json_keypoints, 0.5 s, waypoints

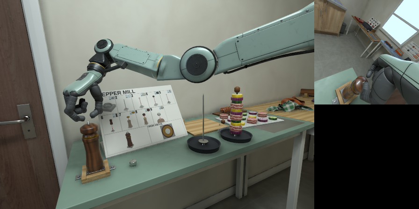R 814 135 194, 0 0 -100, 23 97 0, 7, tips 22 38 129, 24 75 131, 8 53 90, -14 48 80. Base. Camera 404 488 325, 40 -90 -19, -92 -39 -6
{"arm": {"points": [813.8, 135.2, 314.2, 810.6, 121.6, 194.3, 816.9, 148.3, 194.2], "thumb": [22.4, 37.6, 128.7], "index": [23.6, 75.4, 130.7], "middle": [7.7, 52.9, 89.6], "ring": [-13.7, 48.3, 79.8]}, "base": [0.0, 0.0, 0.000]}

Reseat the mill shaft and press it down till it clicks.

{"arm": {"points": [813.4, 135.9, 302.5, 810.6, 124.1, 182.5, 816.0, 147.2, 182.5], "thumb": [22.5, 40.0, 127.5], "index": [23.7, 72.0, 129.7], "middle": [7.7, 53.0, 89.7], "ring": [-13.6, 48.3, 79.2]}}
